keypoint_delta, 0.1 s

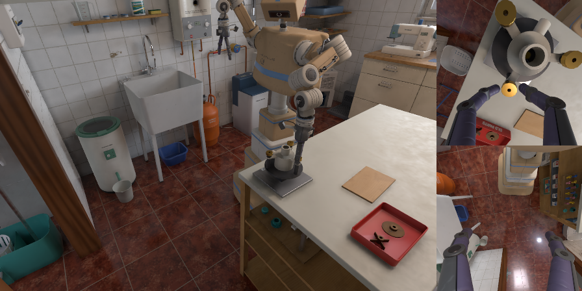R 20 314 1407, 0 100 0, 39 0 -92, 126, tips 0 -74 146, 0 74 147. L 280 554 742, 0 100 0, 41 0 91, 33, tips 0 25 146, 0 -24 147. Base. Camera 702, -3 55 84, 100 5 0

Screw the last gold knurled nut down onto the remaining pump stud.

R500500500 L500501500501499505499500496t500499500i500500500 B500500500
